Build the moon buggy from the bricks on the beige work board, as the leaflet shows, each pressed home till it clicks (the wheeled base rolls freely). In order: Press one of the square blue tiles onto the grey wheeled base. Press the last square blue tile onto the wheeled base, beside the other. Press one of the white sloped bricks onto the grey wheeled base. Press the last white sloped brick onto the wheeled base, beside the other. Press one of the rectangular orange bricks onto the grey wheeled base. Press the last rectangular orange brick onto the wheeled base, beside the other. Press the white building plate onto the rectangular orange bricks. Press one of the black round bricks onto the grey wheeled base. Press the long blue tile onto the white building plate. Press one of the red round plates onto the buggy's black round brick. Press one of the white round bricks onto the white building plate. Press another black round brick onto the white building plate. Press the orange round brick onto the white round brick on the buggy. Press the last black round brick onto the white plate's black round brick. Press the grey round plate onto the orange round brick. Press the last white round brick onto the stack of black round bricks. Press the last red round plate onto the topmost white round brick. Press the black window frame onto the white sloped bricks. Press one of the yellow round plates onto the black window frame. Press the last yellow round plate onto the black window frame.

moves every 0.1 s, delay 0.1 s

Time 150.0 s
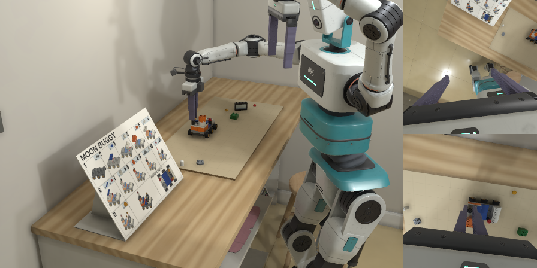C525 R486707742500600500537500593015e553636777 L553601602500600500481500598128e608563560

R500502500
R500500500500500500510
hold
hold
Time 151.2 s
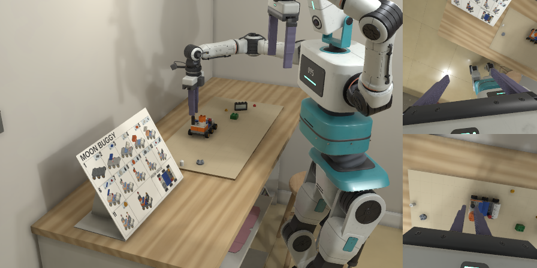C525 R487700738500600500536500593025e552634777 L553601602500600500481500598128e608563560

R505509453500494499500
R507517444500494499500
R507520438500493500500e476507473
R507520437500493500500
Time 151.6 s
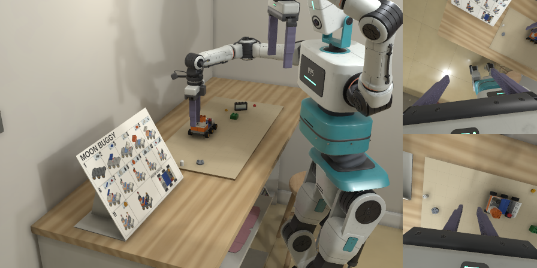C525 R489704716501600500527500596044e545636769 L553601602500600500481500598128e608563560

R507520438500493500500
R507521441500493500500
R505520450499494501500
R504518460499495501500
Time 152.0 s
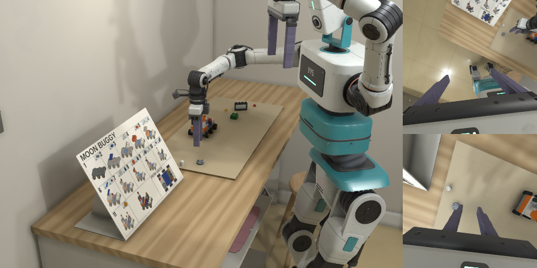C525 R492715687500600501516499599044e532642750 L553601602500600500481500598128e608563560

R503516473499496500500
R502512484
R501506493
R500502498
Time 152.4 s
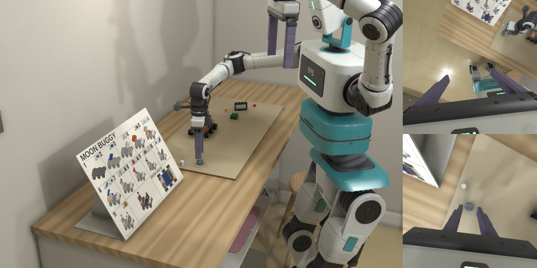C525 R494720679500600500512500599044e530645744 L553601602500600500481500598128e608563560

hold
hold
R500504501
R501508500
R502510500
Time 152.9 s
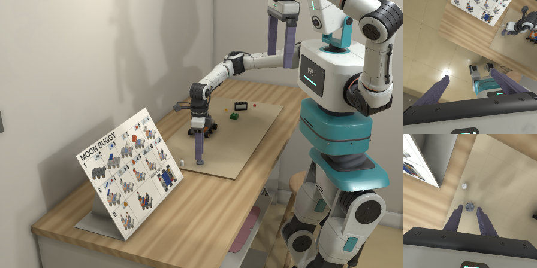C525 R494721679500600500512500599044e530645744 L553601602500600500481500598128e608563560

R502511500
R502510500
R501509500
R500507500
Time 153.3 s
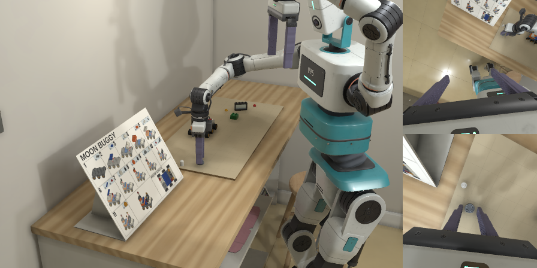C525 R494725679500600500512500599044e531647744 L553601602500600500481500598128e608563560

R500504500
R500502500
hold
hold
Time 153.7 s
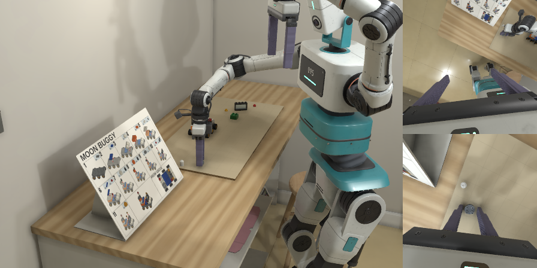C525 R494727679500600500512500599044e531648743 L553601602500600500481500598128e608563560

R500500500500500500495
hold
hold
R500500500500500500495
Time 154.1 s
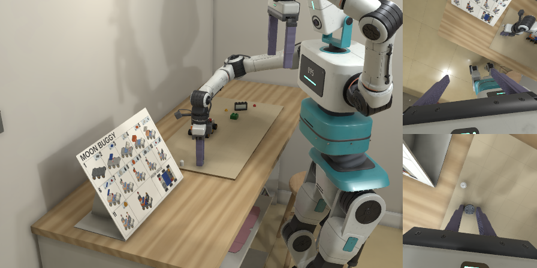C525 R494727679500600500512500599039e531648743 L553601602500600500481500598128e608563560

hold
R500500500500500500495
hold
R500500500500500500495
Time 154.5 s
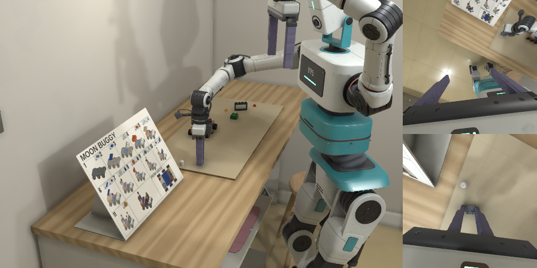C525 R494727679500600500512500599031e531648743 L553601602500600500481500598128e608563560

hold
R500500500500500500495
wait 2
R500494505
R500488512500501500500
R500480523500504500500
R501474534500506500500
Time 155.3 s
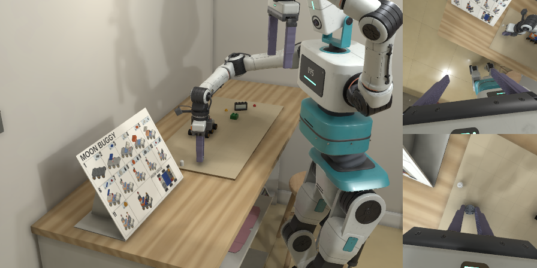C525 R494722684500600500515500599031e533646749 L553601602500600500481500598128e608563560

R502471546500507500500
R502471555500508499500
R503472560500509499500
R503471561501510499500
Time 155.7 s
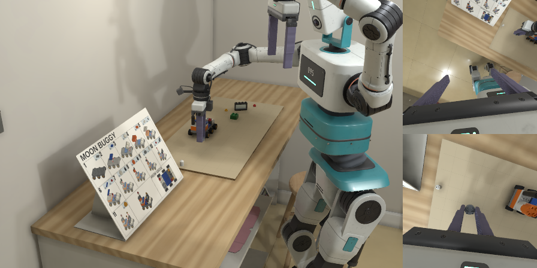C525 R495711704500600499525501597031e539641762 L553601602500600500481500598128e608563560

R502471560501509499500
R502473557501509499500
R502483549500508500500
R502495539500506500500
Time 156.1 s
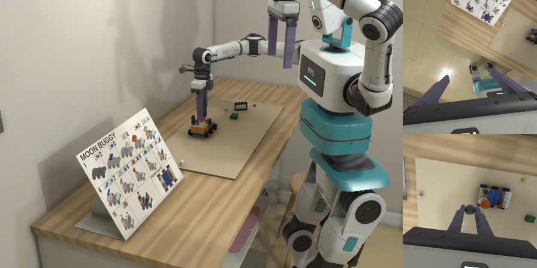C525 R496699730500600500539500592031e552634777 L553601602500600500481500598128e608563560

R501503526501504500500
R500507516
R500506508501501500500
hold
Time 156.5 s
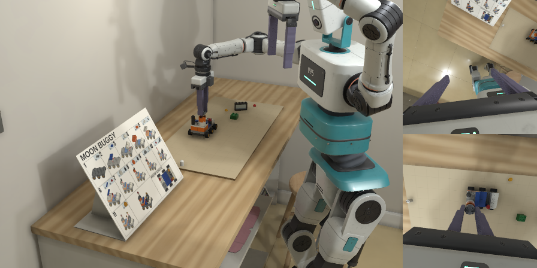C525 R496700740500600500543500590031e559634782 L553601602500600500481500598128e608563560

hold
hold
R499501499
R499502498
R499504499
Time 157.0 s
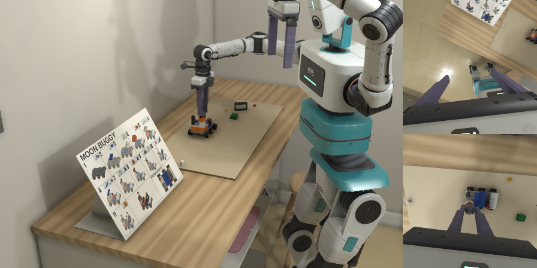C525 R496701740500600500543500590031e559634782 L553601602500600500481500598128e608563560

R500505500
R500504500
R500503500
R500505500
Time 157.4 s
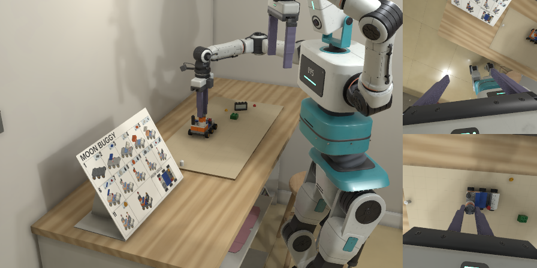C525 R496702740500600500543500590031e559634782 L553601602500600500481500598128e608563560

R500506500
R500507501
R500509501
R501509501
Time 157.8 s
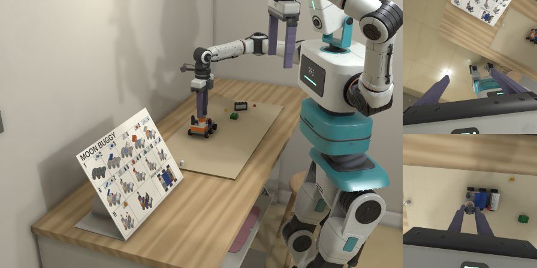C525 R496703740499600500543500590031e559634782 L553601601500600500481500598128e608563560

hold
hold
R501509501
R501510501
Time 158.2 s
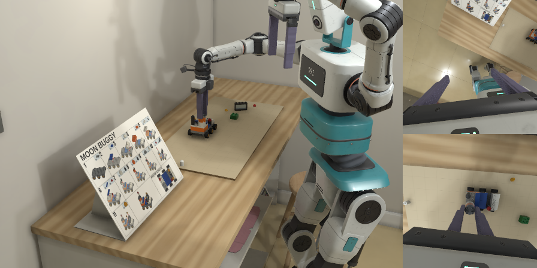C525 R496704740499600500543500590031e559635782 L553601601500600500481500598128e608563560

R501510501
hold
R501510502
hold
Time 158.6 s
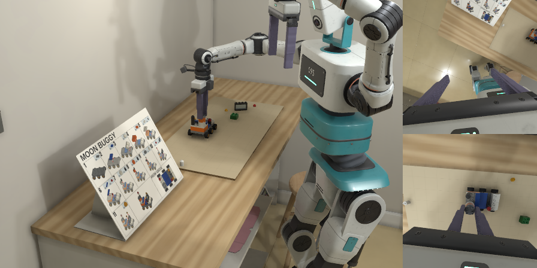C525 R496704740499600500543500590031e559635782 L553601601500600500481500598128e608563560

R501509502
R501505502
R501501502500500499510
R501500501500500499509
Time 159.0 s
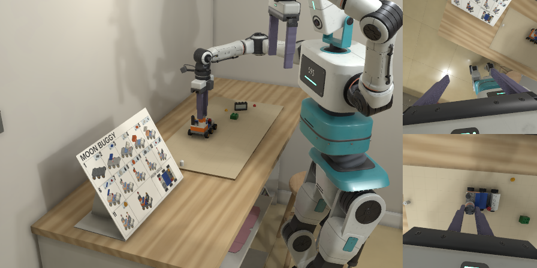C525 R496704740499600500543500590031e559635782 L553601601500600500481500598128e608563560

hold
hold
R499498500
R499489498
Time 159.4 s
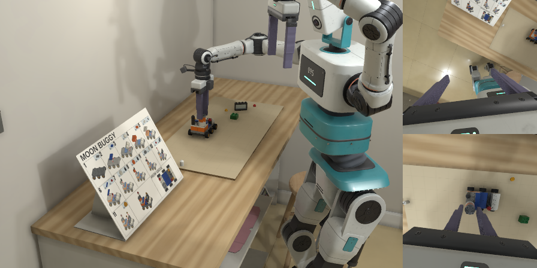C525 R496704740500600500543500590040e559635782 L553601602500600500481500598128e608563560

R498480495e496492498
R496483486
R493492475500500500495
R488503462
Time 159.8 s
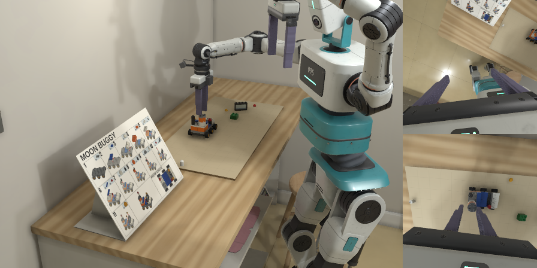C525 R495697736500600500543500590035e555633779 L553601602500600500481500598128e608563560

R484511450500500500495
R482516443
R480517440
R480517438
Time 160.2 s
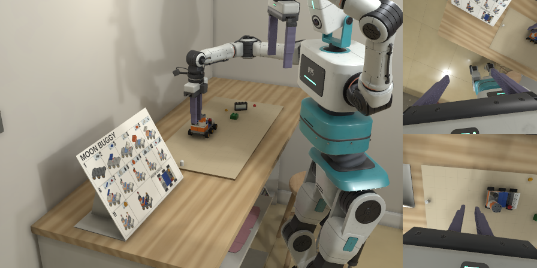C525 R489701717500600500543500590030e543636768 L553601602500600500481500598128e608563560

R481517438
R482517441
R483517447499500501497
R486516458499500501497
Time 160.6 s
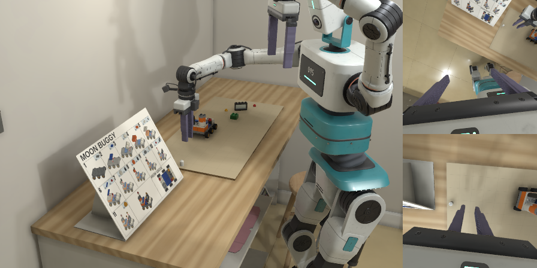C525 R480709689501600501543499590030e530640745 L553601602500600500481500598128e608563560

R490516470
R494512483
R497508493
hold
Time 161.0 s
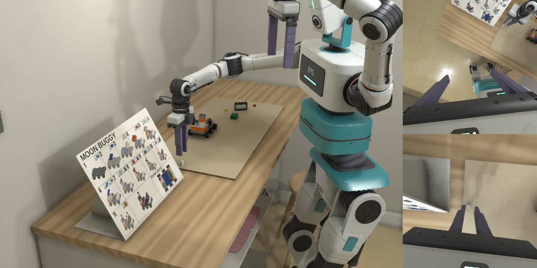C525 R476716675500600500544500590027e526643730 L553601602500600500481500598128e608563560

R500502500500500500500
hold
hold
hold
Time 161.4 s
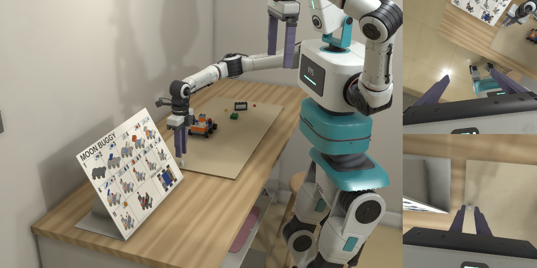C525 R476717675500600500543500590027e526644730 L553601602500600500481500598128e608563560

hold
R500502500500503500500
R500505500500507500500
R501507499500512500500
R502507499500516500500
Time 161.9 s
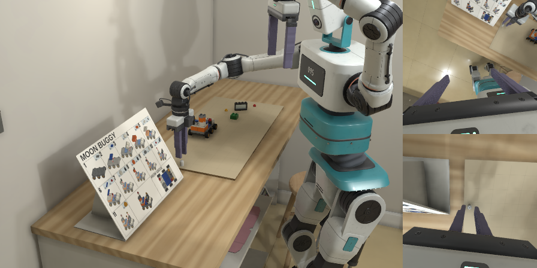C525 R476718675500600500550500586027e527645730 L553601602500600500481500598128e608563560

R501507499500514500500
R500508500500509500500
R500510500500504500500
R500510500
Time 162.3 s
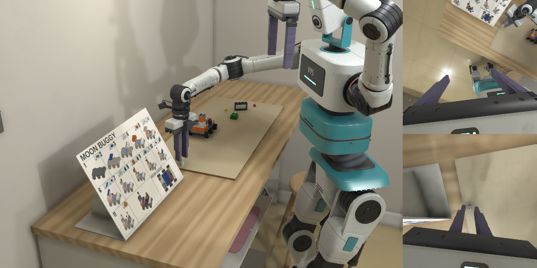C525 R476721674500600500564500577027e527646729 L553601602500600500481500598128e608563560

R500509499
R501507499
R501505500
R500504500
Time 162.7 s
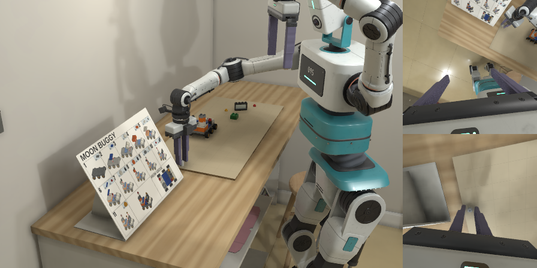C525 R476725674500600500565500576027e527648729 L553601602500600500481500598128e608563560

hold
R500501500
R500500500500500500495
hold
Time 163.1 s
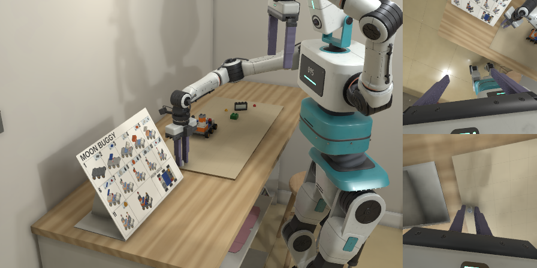C525 R476726674500600500565500576027e527648729 L553601602500600500481500598128e608563560

hold
R500500500500500500495
hold
R500500500500500500495
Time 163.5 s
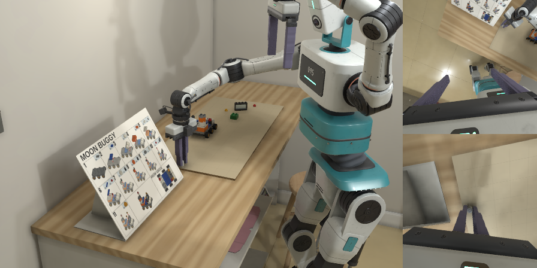C525 R476726674500600500565500576017e527648729 L553601602500600500481500598128e608563560

hold
R500500500500500500495
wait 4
R499494507
R498487515
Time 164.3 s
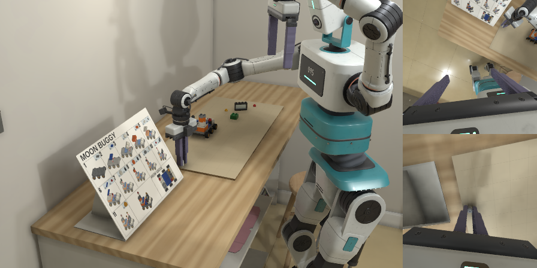C525 R476726674500600500565500576015e527648729 L553601602500600500481500598128e608563560

R496478528
R496472541500499500500
R497473553
R499477561500498499500
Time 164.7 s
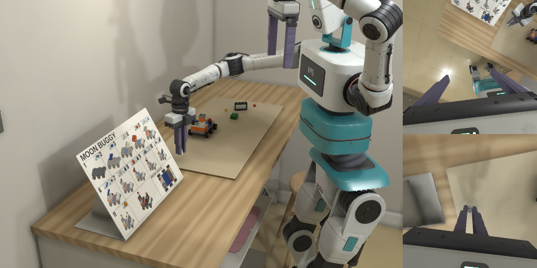C525 R475717686499600500564501576015e529644739 L553601602500600500481500598128e608563560

R503479564500498499500
R509480564
R514479563500498500500
R518478560
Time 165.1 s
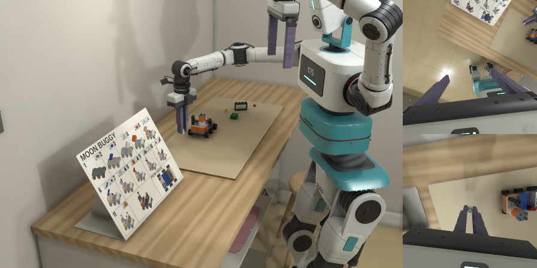C525 R476707714500600499563501578015e537639759 L553601602500600500481500598128e608563560

R520479553501499499500
R517482543501499499500
R513491529
R508501517
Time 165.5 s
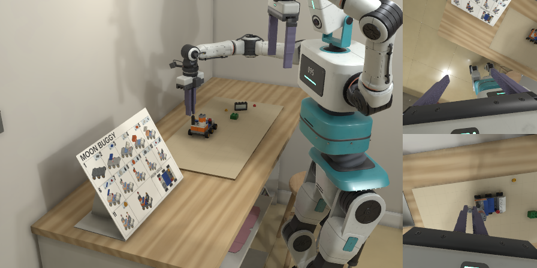C525 R484698738499600500561501579015e550634775 L553601602500600500481500598128e608563560

R503504508
hold
R500500500
hold
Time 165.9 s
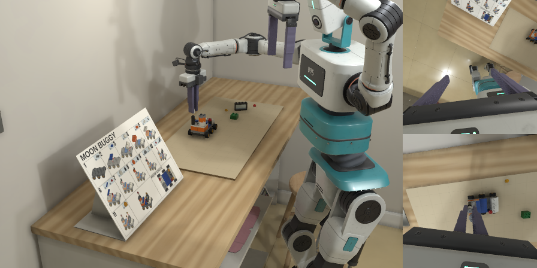C525 R486698742500600500561500579015e553634777 L553601602500600500481500598128e608563560

R500500500500499500500
R500503500
R500505499
R500506499
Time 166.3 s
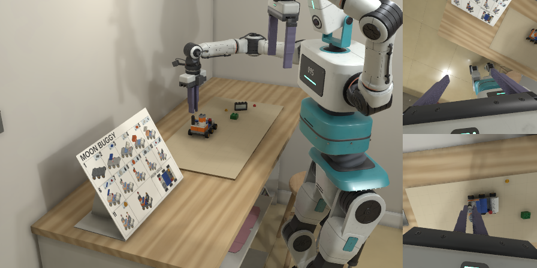C525 R486699742500600500560500580015e553634777 L553601602500600500481500598128e608563560

R500505500
R500504500
R500503500
R500504500
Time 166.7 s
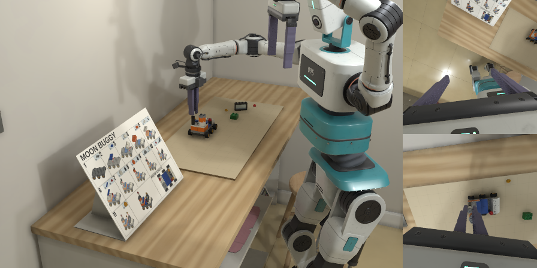C525 R486701742500600500560500580015e553635777 L553601602500600500481500598128e608563560

R500504500
R500504500
hold
hold
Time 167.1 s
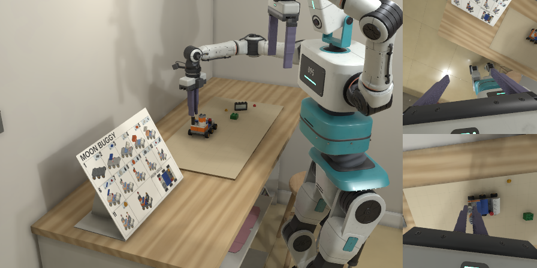C525 R486702742500600500560500580015e553635777 L553601602500600500481500598128e608563560

hold
R501500500
R500500500500500500510
R500500500
hold
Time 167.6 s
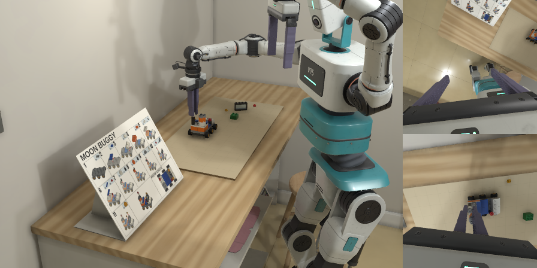C525 R486702742500600500560500580015e553635777 L553601602500600500481500598128e608563560

hold
R500498500
R500490500
R501482501
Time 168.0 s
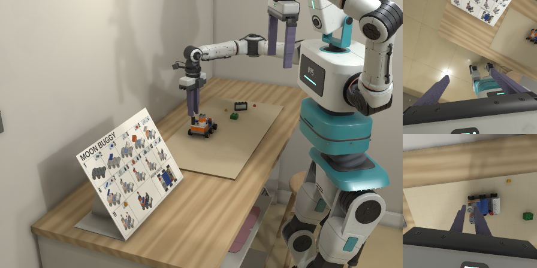C525 R486701742500600500560500580025e553635777 L553601602500600500481500598128e608563560

R504482505500501500500
R507487509500502500500
R514494518500503499500
R522499527500504500495
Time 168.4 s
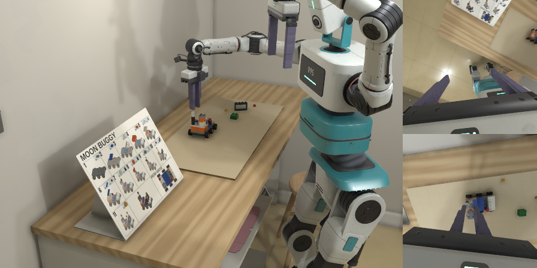C525 R490695747500600500562500578025e557633780 L553601602500600500481500598128e608563560

R530506537500506500500
R536511544500507500500
R539512547500508499500
R540512548500508499495
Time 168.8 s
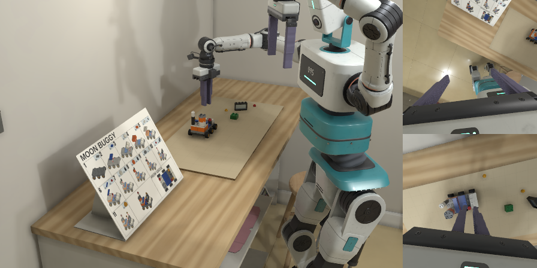C525 R503698763500600500569500573020e570631788 L553601602500600500481500598128e608563560

R540512549500508499500
R540512549500508500500e547490509
R540512549500508500500e543492505
R540512549500508500500e540493502
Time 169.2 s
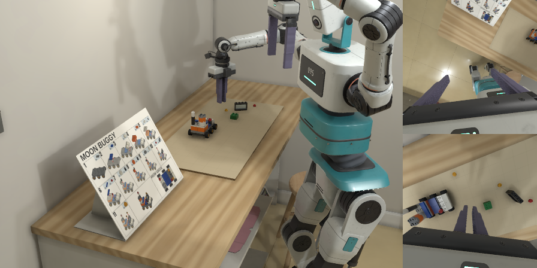C525 R521703784500600500577500563015e592626794 L553601602500600500480500598128e608563560

R540512549500508499500
R540512549500508499497
R540512549500508500500
R540512549500508500497e523498497
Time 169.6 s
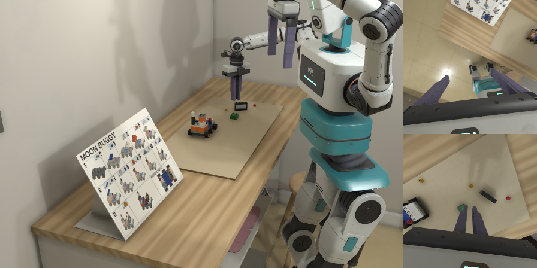C525 R538709806500600499585500553015e608623794 L553601602500600500481500598128e608563560

R539512548501507500500
R537512545501507500500
R532512539501506500500
R525512531501505500500
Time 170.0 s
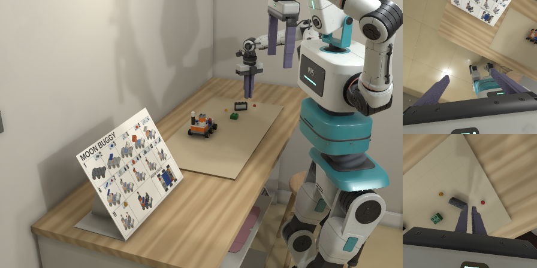C525 R555714827500600499590500543012e617622793 L553601602500600500481500598128e608563560

R517513521501504499500
R510513513
R504508506
hold
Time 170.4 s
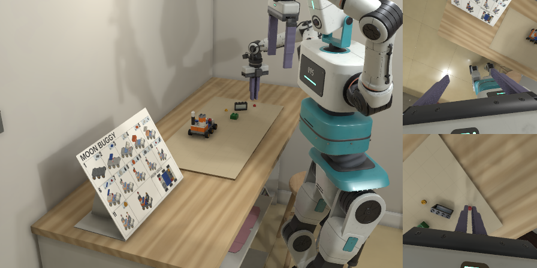C525 R562720835500600500592500539012e616623793 L553601602500600500481500598128e608563560

R500500500
hold
R500501500
R501504497
R502508494
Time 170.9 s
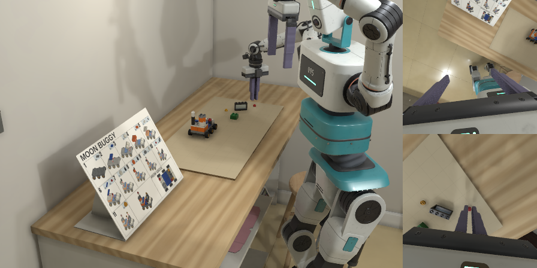C525 R562720835501600500592499539012e616623793 L553601602500600500481500598128e608563560

R503510494e505504499
R502511494499501501500
R501509497
R500507499500500500500
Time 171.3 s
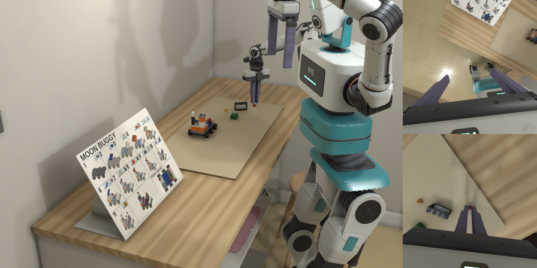C525 R563724833500600500592500539012e617624793 L553601602500600500481500598128e608563560

R500505500
R501504500
R500502500
hold
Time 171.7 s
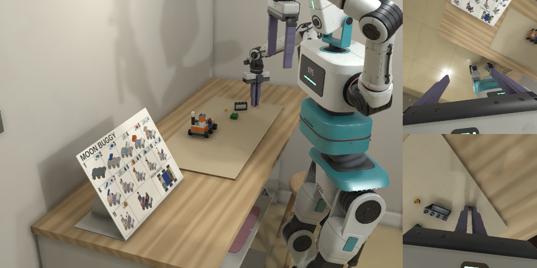C525 R563726833500600500592500539012e617625793 L553601602500600500481500598128e608563560

R500501500500500500497
hold
hold
hold
R500502500500500500497
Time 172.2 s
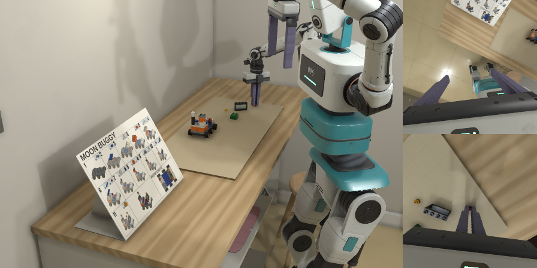C525 R563726833500600500592500539009e617625793 L553601602500600500481500598128e608563560

hold
hold
hold
R498493499
R496484497
